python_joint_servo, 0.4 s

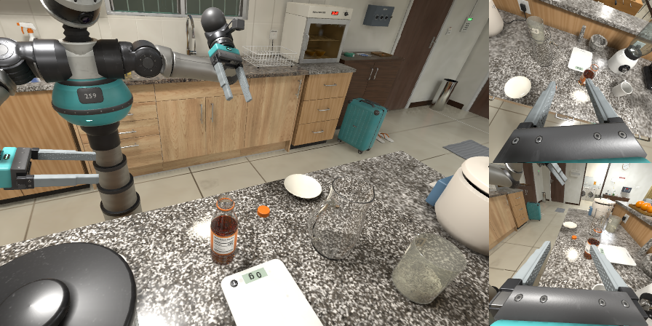R joints 50 32 -34 87 -64 74 -60, 448 0 264, -6 96 -26, 100 7 3, 80. L joints -1 76 46 132 77 -94 -127, 368 363 356, 75 5 -66, 28 -93 25, 60. Torso joints 308. Camera 966 82 599, -73 39 -57, 42 90 8
right.servo_j([0.879, 0.567, -0.590, 1.522, -1.111, 1.297, -1.044])
right.gripper.move(0.080)
left.servo_j([-0.021, 1.326, 0.797, 2.299, 1.352, -1.632, -2.214])
left.gripper.move(0.060)
torso.move(0.308)

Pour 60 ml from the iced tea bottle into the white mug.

right.servo_j([0.849, 0.479, -0.721, 1.585, -1.379, 1.000, -0.854])
left.servo_j([-0.138, 1.508, 0.494, 2.065, 1.388, -1.421, -2.241])
